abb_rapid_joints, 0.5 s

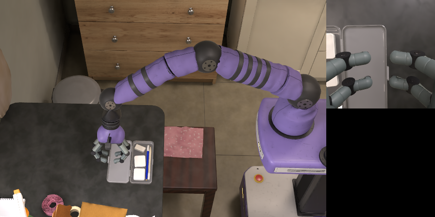R joints 1 58 16 64 8 54 2, 702 162 57, 5 35 -94, 100 0 5, 22, tips 18 -19 131, 18 19 131, -18 19 131, -18 -19 130. Torso joints 512. Camera 512 983 1521, 1 -58 -81, -100 -2 1
MoveAbsJ [1.2,58.1,15.9,63.8,8.0,54.0,2.1], vmax, fine, tool0;
g_MoveTo 21.7;
Set_thumb [18.5,-18.7,130.8];
Set_index [18.4,19.0,130.8];
Set_middle [-18.4,18.8,130.6];
Set_ring [-18.4,-19.2,130.5];
Set_torso [511.9];

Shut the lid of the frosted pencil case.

MoveAbsJ [0.9,58.3,15.7,63.4,7.7,54.0,2.3], vmax, fine, tool0;
g_MoveTo 21.4;
Set_thumb [18.5,-18.8,130.8];
Set_index [18.4,19.1,130.7];
Set_middle [-18.4,18.9,130.5];
Set_ring [-18.4,-19.3,130.4];
